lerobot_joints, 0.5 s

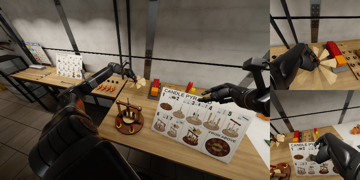R joints 73 22 -50 114 52 -84 89, 462 48 334, 0 64 -77, 100 -1 0, 21, tips 15 21 124, 15 72 126, 6 44 75, -10 40 66, -21 39 59. L joints 22 70 -9 83 76 -50 43, 535 525 182, 36 -50 -79, -81 -58 0, 3, tips 16 -33 124, 16 -56 126, 7 -45 63, -10 -43 56, -22 -42 50. Torso joints 341. Base. Head 44 39. Camera 59 63 603, 55 54 -64, 70 -72 -1
{"right_j1.pos": 72.5, "right_j2.pos": 22.2, "right_j3.pos": -50.2, "right_j4.pos": 113.8, "right_j5.pos": 52.4, "right_j6.pos": -84.4, "right_j7.pos": 88.8, "right_grip.pos": 22, "right_thumb_x.pos": 15.0, "right_thumb_y.pos": 21.1, "right_thumb_z.pos": 124.2, "right_index_x.pos": 15.5, "right_index_y.pos": 71.5, "right_index_z.pos": 125.7, "right_middle_x.pos": 6.3, "right_middle_y.pos": 43.5, "right_middle_z.pos": 74.6, "right_ring_x.pos": -9.7, "right_ring_y.pos": 40.1, "right_ring_z.pos": 66.5, "right_little_x.pos": -21.4, "right_little_y.pos": 39.2, "right_little_z.pos": 59.2, "left_j1.pos": 22.4, "left_j2.pos": 69.7, "left_j3.pos": -9.4, "left_j4.pos": 82.6, "left_j5.pos": 76.3, "left_j6.pos": -49.7, "left_j7.pos": 43.0, "left_grip.pos": 3, "left_thumb_x.pos": 15.6, "left_thumb_y.pos": -32.6, "left_thumb_z.pos": 124.3, "left_index_x.pos": 16.1, "left_index_y.pos": -55.5, "left_index_z.pos": 125.5, "left_middle_x.pos": 6.6, "left_middle_y.pos": -44.8, "left_middle_z.pos": 63.3, "left_ring_x.pos": -10.3, "left_ring_y.pos": -43.0, "left_ring_z.pos": 55.7, "left_little_x.pos": -22.0, "left_little_y.pos": -42.0, "left_little_z.pos": 50.4, "t1.pos": 340.9, "forward.pos": 0.0, "left.pos": 0.0, "turn_left.pos": 0.0, "pan.pos": 44.0, "tilt.pos": 39.0}

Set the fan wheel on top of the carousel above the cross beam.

{"right_j1.pos": 72.2, "right_j2.pos": 22.3, "right_j3.pos": -50.4, "right_j4.pos": 113.8, "right_j5.pos": 52.2, "right_j6.pos": -84.2, "right_j7.pos": 88.8, "right_grip.pos": 23, "right_thumb_x.pos": 14.9, "right_thumb_y.pos": 21.2, "right_thumb_z.pos": 124.2, "right_index_x.pos": 15.3, "right_index_y.pos": 71.7, "right_index_z.pos": 125.7, "right_middle_x.pos": 6.3, "right_middle_y.pos": 43.8, "right_middle_z.pos": 74.4, "right_ring_x.pos": -9.5, "right_ring_y.pos": 40.3, "right_ring_z.pos": 66.1, "right_little_x.pos": -21.2, "right_little_y.pos": 39.2, "right_little_z.pos": 59.1, "left_j1.pos": -0.9, "left_j2.pos": 78.2, "left_j3.pos": 19.9, "left_j4.pos": 95.9, "left_j5.pos": 93.7, "left_j6.pos": -60.0, "left_j7.pos": 34.7, "left_grip.pos": 0, "left_thumb_x.pos": 18.3, "left_thumb_y.pos": -58.4, "left_thumb_z.pos": 114.0, "left_index_x.pos": 21.1, "left_index_y.pos": -30.5, "left_index_z.pos": 113.5, "left_middle_x.pos": 6.6, "left_middle_y.pos": -44.8, "left_middle_z.pos": 63.1, "left_ring_x.pos": -10.6, "left_ring_y.pos": -43.3, "left_ring_z.pos": 55.6, "left_little_x.pos": -21.6, "left_little_y.pos": -41.9, "left_little_z.pos": 50.3, "t1.pos": 342.7, "forward.pos": 0.0, "left.pos": 0.0, "turn_left.pos": 0.0, "pan.pos": 44.0, "tilt.pos": 39.0}
